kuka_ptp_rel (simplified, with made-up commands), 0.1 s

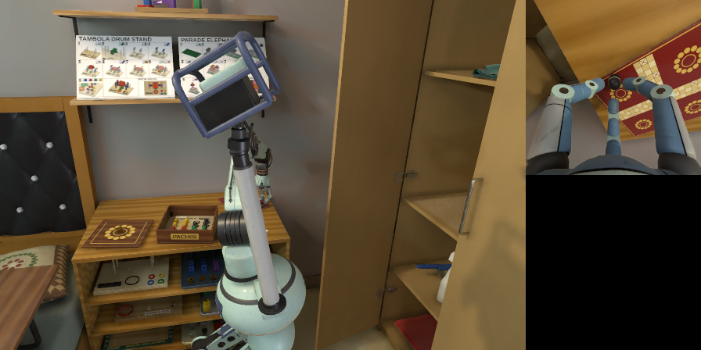R joints 109 54 71 12 59 -72, -239 -597 47, 0 -1 -100, 72 -70 1, 32, tips 0 -23 146, 21 12 146, -21 12 146. Torso joints 169. Base. Camera 86 1085 858, -18 -91 -36, -98 19 1

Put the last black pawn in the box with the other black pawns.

PTP_REL {A1 -0.08, A2 0.35, A3 0.32, A4 0.11, A5 -0.66, A6 -0.10}
GRIP(30.5)
SET_thumb({thumb_x 0.0, thumb_y 1.8, thumb_z 0.1})
SET_index({index_x -1.7, index_y -0.3, index_z 0.4})
SET_middle({middle_x 1.5, middle_y -0.5, middle_z -0.2})
